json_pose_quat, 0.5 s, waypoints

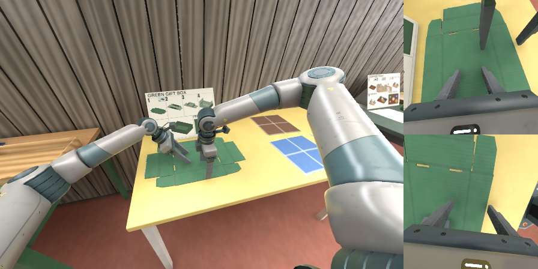R 543 -172 30, 5 0 -100, -100 7 -5, 99. L 647 -104 19, -4 -59 -81, -100 7 0, 60. Base. Head -17 35. Camera 137 -26 520, 78 -24 -58, -30 -95 0
{"right": {"position": [0.543, -0.172, 0.030], "rotation": [0.017, -0.682, 0.731, -0.017], "gripper": 0.099}, "left": {"position": [0.647, -0.104, 0.019], "rotation": [0.226, 0.647, -0.697, 0.212], "gripper": 0.060}, "base": [0.000, 0.000, 0.000], "head": [-0.304, 0.612]}

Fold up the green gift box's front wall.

{"right": {"position": [0.542, -0.170, 0.014], "rotation": [0.017, -0.682, 0.731, -0.015]}, "left": {"position": [0.645, -0.104, 0.002], "rotation": [0.221, 0.646, -0.702, 0.204]}}
